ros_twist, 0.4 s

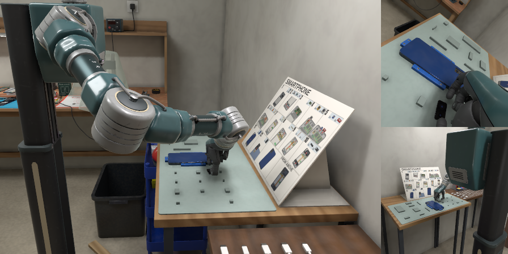R 453 -129 860, -5 4 -100, -3 100 4, 21, tips 16 22 106, 17 72 107, 6 44 74, -10 40 66, -21 39 60. Base. Camera 308 -979 1306, 9 94 -33, 100 -8 2

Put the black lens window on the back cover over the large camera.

twist: {linear: {x: 0.000, y: 0.001, z: -0.007}, angular: {x: 0.00, y: 0.00, z: 0.00}}
gripper: {position: 0.023}
thumb: {thumb_x: 0.000, thumb_y: 0.000, thumb_z: 0.000}
index: {index_x: 0.000, index_y: 0.000, index_z: 0.000}
middle: {middle_x: 0.000, middle_y: 0.000, middle_z: 0.000}
ring: {ring_x: 0.000, ring_y: 0.000, ring_z: 0.000}
little: {little_x: 0.000, little_y: 0.000, little_z: 0.000}
cmd_vel: {linear: {x: 0.000, y: 0.000}, angular: {z: 0.000}}
